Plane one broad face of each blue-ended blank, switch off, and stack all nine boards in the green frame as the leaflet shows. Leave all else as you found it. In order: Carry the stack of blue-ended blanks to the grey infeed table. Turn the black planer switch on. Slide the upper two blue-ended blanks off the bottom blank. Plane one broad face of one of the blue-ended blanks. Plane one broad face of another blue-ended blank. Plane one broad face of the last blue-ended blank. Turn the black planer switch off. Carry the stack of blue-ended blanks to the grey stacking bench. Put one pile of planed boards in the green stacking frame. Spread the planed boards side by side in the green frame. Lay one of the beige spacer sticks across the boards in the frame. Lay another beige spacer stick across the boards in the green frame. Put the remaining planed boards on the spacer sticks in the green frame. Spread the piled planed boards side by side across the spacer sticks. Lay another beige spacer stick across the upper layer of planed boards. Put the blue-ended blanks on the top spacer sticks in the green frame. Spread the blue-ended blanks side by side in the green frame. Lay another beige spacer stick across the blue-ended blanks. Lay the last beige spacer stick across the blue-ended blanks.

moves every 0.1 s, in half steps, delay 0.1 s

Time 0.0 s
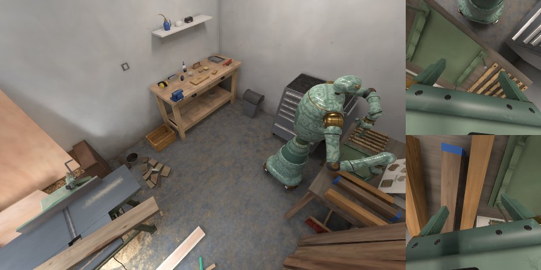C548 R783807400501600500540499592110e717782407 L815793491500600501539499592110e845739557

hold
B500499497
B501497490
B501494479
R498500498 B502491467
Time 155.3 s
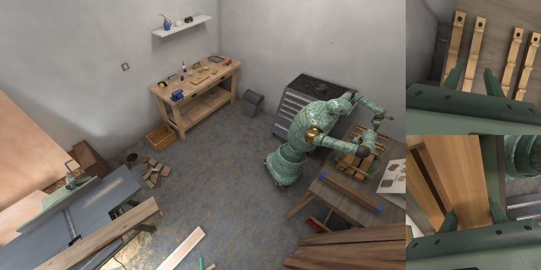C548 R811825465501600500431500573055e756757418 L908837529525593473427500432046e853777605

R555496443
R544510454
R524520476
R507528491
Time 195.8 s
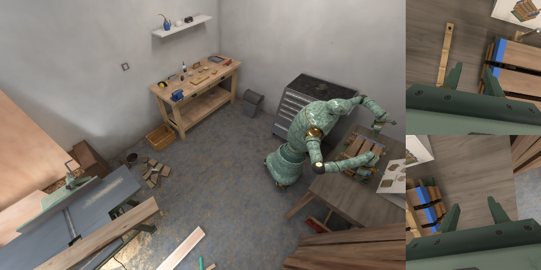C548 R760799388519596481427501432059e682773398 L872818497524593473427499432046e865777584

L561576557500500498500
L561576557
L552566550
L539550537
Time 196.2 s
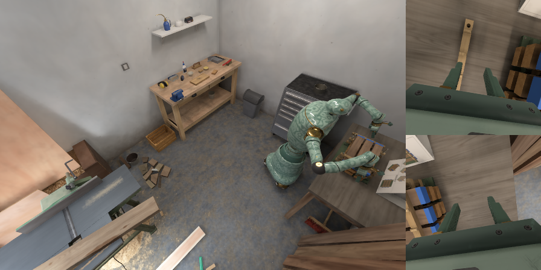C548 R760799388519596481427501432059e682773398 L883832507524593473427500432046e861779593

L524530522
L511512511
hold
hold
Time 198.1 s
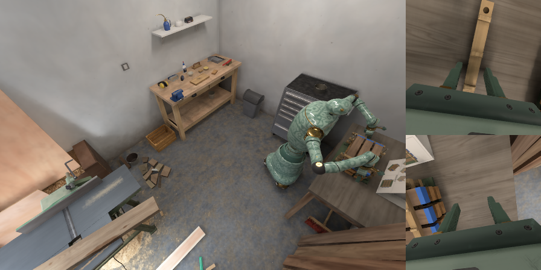C548 R760799388519596481427501432059e682773398 L887851511525593473427500432046e859783596

hold
hold
hold
L498498500500500500460
L498498500500500500460
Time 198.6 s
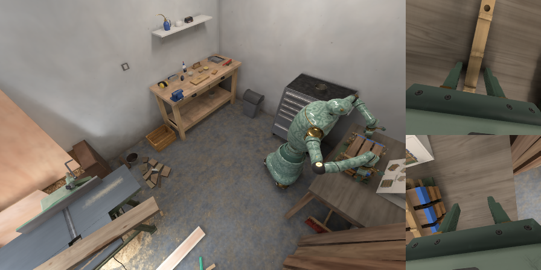C548 R760799388519596481427501432059e682773398 L888853511525593473427500432046e859784596

L500498500500500500460
hold
L500488500
L498472500
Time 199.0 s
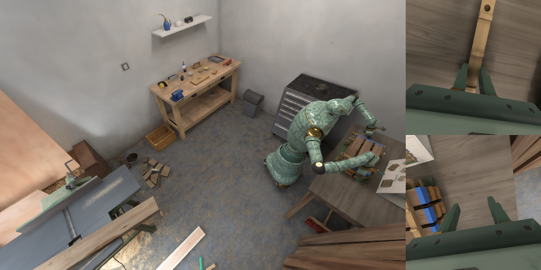C548 R760799388519596481427501432059e682773398 L888852511525593473427500432023e859783596

L489448493
L474424482
L459412469
L450412460
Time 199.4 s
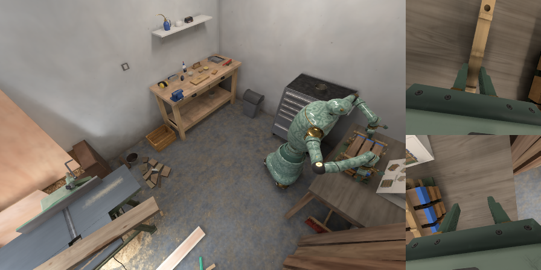C548 R760799388519596481427501432059e682773398 L884840508525593473427500431023e860781595

L446414456
L444414455e524480452
L442416455e525472444
L442416455
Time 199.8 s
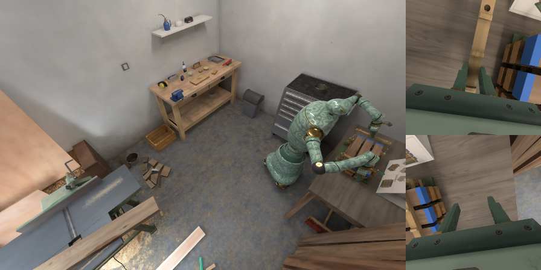C548 R760799388519596481427500432059e682773398 L875825501525593473427500432023e863779589

L440422451
L435432445
L426454438
L422478430
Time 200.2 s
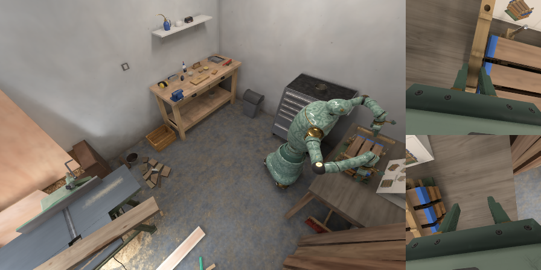C548 R760799388519596481427500432059e682773398 L860807489525593474427500431023e869770569

L430494438
L448504452
L468504473
L485502489
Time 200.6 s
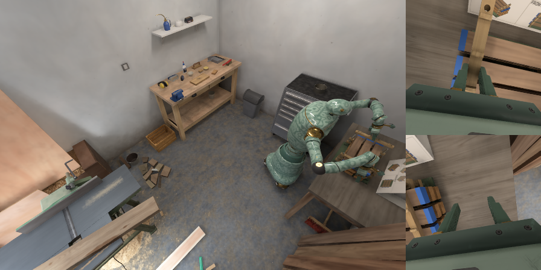C548 R760799388519596481427501432059e682773398 L848806478525593474427501431023e869767556

hold
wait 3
L500500502
hold
hold
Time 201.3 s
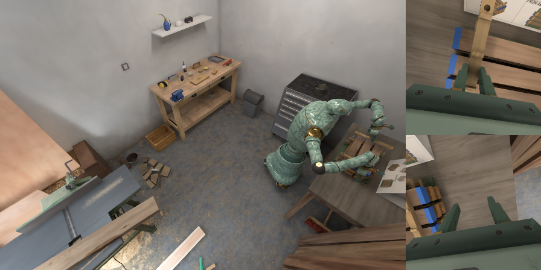C548 R760799388519596481427501432059e682773398 L847807476525593474427500431023e869767554

L500498502
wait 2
L500510500
L500520500
L500528500
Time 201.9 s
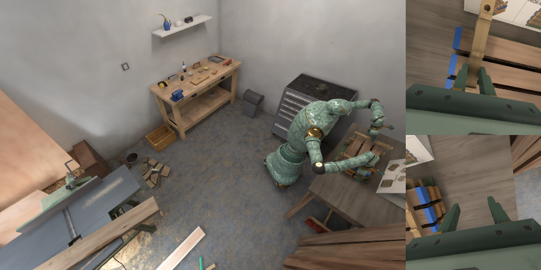C548 R760799388519596481427501432059e682773398 L847808476525593474427500431023e869767554

L500530500
L498534500
L498534502
L500526502
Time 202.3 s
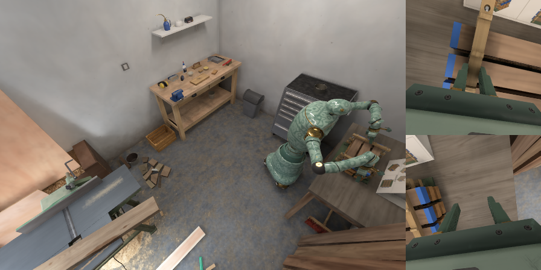C548 R760799388519596481427501432059e682773398 L847815476525593474427500432023e870771554

L500516502
hold
hold
hold
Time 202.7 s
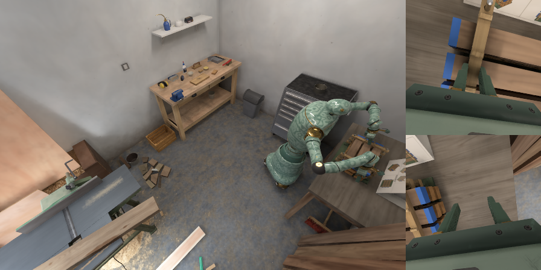C548 R760799388519596481427501432059e682773398 L847818476525593474427500432023e870774554

L500500500500500500523
hold
hold
hold
L498490500
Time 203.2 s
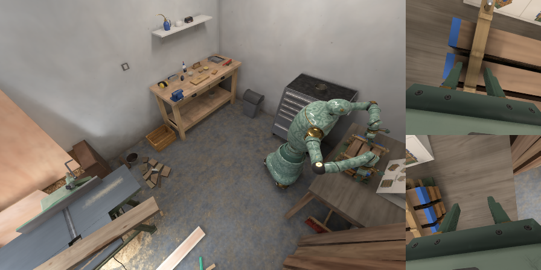C548 R760799388519596481427501432059e682773398 L847818476525593474427500432046e870774554

L498474502
L504454504
L513436509
L528434520502500502500
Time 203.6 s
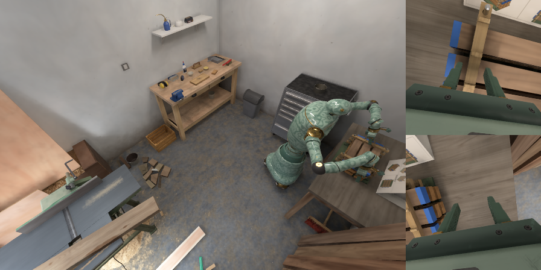C548 R760799388519596481427501432059e682773398 L848812477525593474427500432046e870769555

L547448532504500504500
L564468543506500505500
L577480552507500507500
L583490555507500507500
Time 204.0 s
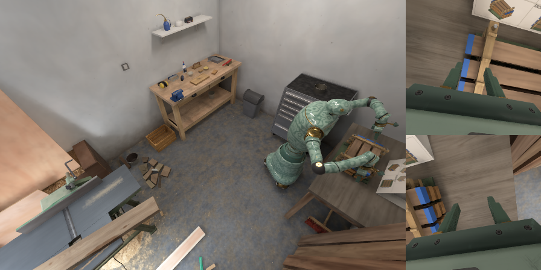C548 R760799388519596481427501432059e682773398 L856803482523594476427500432046e869767563

L583494555506500505500
L570496548506500503500
L551496536506500503500
L530498520
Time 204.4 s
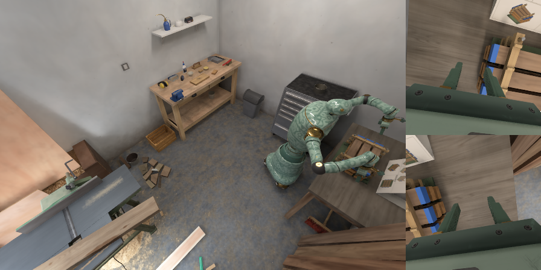C548 R760799388519596481427501432059e682773398 L874801494517597480427499432046e867770575

L513498509
hold
hold
hold
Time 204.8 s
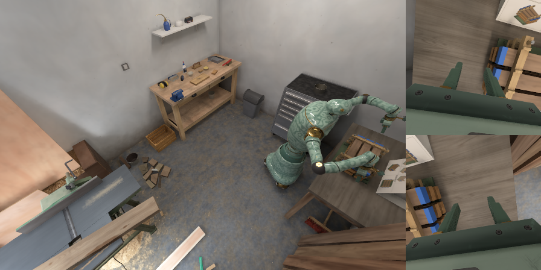C548 R760799388519596481427501432059e682773398 L877801496517597482427500432046e867770576

hold
hold
hold
hold
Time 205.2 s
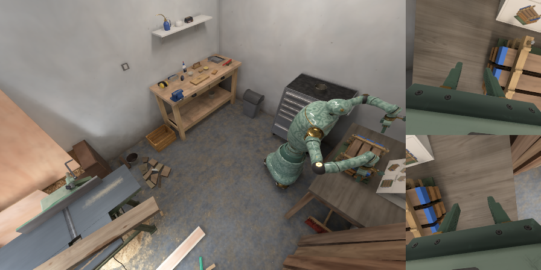C548 R760799388519596481427501432059e682773398 L877801496517597482427500432046e867770576

hold
hold
hold
hold
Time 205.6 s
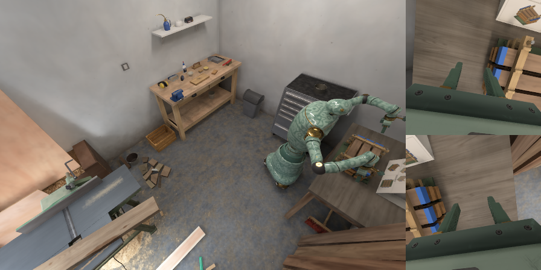C548 R760799388519596481427501432059e682773398 L877801496517597482427500432046e867770576

done
